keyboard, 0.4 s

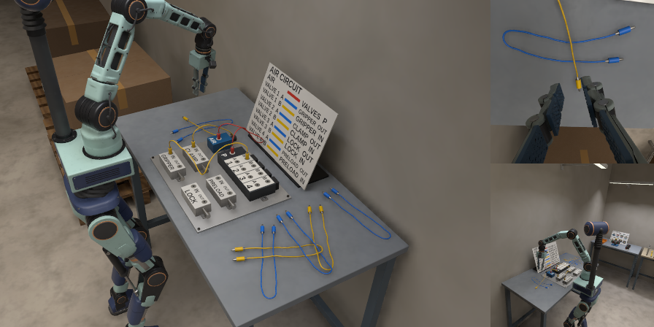R -187 971 1785, -14 99 10, -66 -2 -75, 28. Base. Camera 1161, 0 61 79, 100 -1 0

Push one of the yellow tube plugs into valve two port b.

> a20 f79 w16 i13 e4 j14 z3
